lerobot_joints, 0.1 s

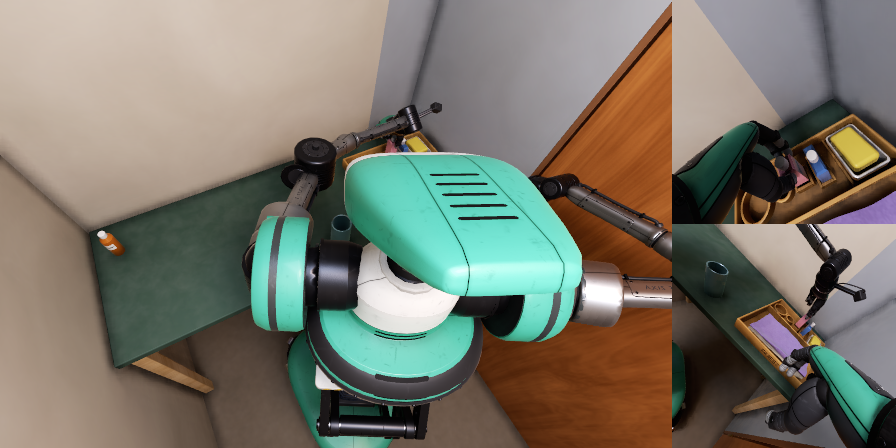R joints 45 111 -52 136 107 -36 -20, 347 -291 166, -1 0 -100, 74 67 -1, 60, tips 15 9 125, 24 85 126, 6 84 126, -10 40 66, -22 39 59. L joints 86 -4 -92 49 48 -72 94, 649 -72 112, 7 -17 -98, -88 -48 2, 22, tips 15 -28 124, 24 -65 125, 6 -64 125, -10 -43 56, -22 -42 51. Torso joints 284. Base. Camera -205 132 940, 53 -2 -85, 3 -100 4
{"right_j1.pos": 45.1, "right_j2.pos": 110.8, "right_j3.pos": -52.3, "right_j4.pos": 135.8, "right_j5.pos": 106.8, "right_j6.pos": -36.4, "right_j7.pos": -20.2, "right_grip.pos": 62, "right_thumb_x.pos": 15.1, "right_thumb_y.pos": 9.4, "right_thumb_z.pos": 124.5, "right_index_x.pos": 23.8, "right_index_y.pos": 84.5, "right_index_z.pos": 125.7, "right_middle_x.pos": 6.3, "right_middle_y.pos": 84.3, "right_middle_z.pos": 125.5, "right_ring_x.pos": -9.8, "right_ring_y.pos": 40.0, "right_ring_z.pos": 66.1, "right_little_x.pos": -21.5, "right_little_y.pos": 39.0, "right_little_z.pos": 59.5, "left_j1.pos": 86.4, "left_j2.pos": -4.3, "left_j3.pos": -92.5, "left_j4.pos": 49.2, "left_j5.pos": 48.4, "left_j6.pos": -71.5, "left_j7.pos": 94.4, "left_grip.pos": 23, "left_thumb_x.pos": 15.0, "left_thumb_y.pos": -27.8, "left_thumb_z.pos": 124.2, "left_index_x.pos": 24.0, "left_index_y.pos": -64.6, "left_index_z.pos": 125.1, "left_middle_x.pos": 6.2, "left_middle_y.pos": -64.3, "left_middle_z.pos": 125.5, "left_ring_x.pos": -9.8, "left_ring_y.pos": -42.6, "left_ring_z.pos": 55.9, "left_little_x.pos": -21.9, "left_little_y.pos": -41.7, "left_little_z.pos": 51.2, "t1.pos": 283.8, "forward.pos": 0.0, "left.pos": 0.0, "turn_left.pos": 0.0}

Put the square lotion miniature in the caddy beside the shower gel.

{"right_j1.pos": 45.1, "right_j2.pos": 110.9, "right_j3.pos": -52.3, "right_j4.pos": 135.8, "right_j5.pos": 106.8, "right_j6.pos": -36.4, "right_j7.pos": -20.2, "right_grip.pos": 63, "right_thumb_x.pos": 14.9, "right_thumb_y.pos": 9.5, "right_thumb_z.pos": 124.5, "right_index_x.pos": 23.8, "right_index_y.pos": 84.4, "right_index_z.pos": 125.9, "right_middle_x.pos": 6.3, "right_middle_y.pos": 84.4, "right_middle_z.pos": 125.6, "right_ring_x.pos": -9.9, "right_ring_y.pos": 39.9, "right_ring_z.pos": 65.7, "right_little_x.pos": -20.7, "right_little_y.pos": 39.0, "right_little_z.pos": 59.0, "left_j1.pos": 85.8, "left_j2.pos": -4.5, "left_j3.pos": -92.6, "left_j4.pos": 48.6, "left_j5.pos": 48.0, "left_j6.pos": -70.9, "left_j7.pos": 94.5, "left_grip.pos": 7, "left_thumb_x.pos": 16.8, "left_thumb_y.pos": -48.9, "left_thumb_z.pos": 117.5, "left_index_x.pos": 22.6, "left_index_y.pos": -54.7, "left_index_z.pos": 122.2, "left_middle_x.pos": 5.6, "left_middle_y.pos": -53.0, "left_middle_z.pos": 121.0, "left_ring_x.pos": -9.9, "left_ring_y.pos": -42.1, "left_ring_z.pos": 56.2, "left_little_x.pos": -21.6, "left_little_y.pos": -41.7, "left_little_z.pos": 51.2, "t1.pos": 283.9, "forward.pos": 0.0, "left.pos": 0.0, "turn_left.pos": 0.0}
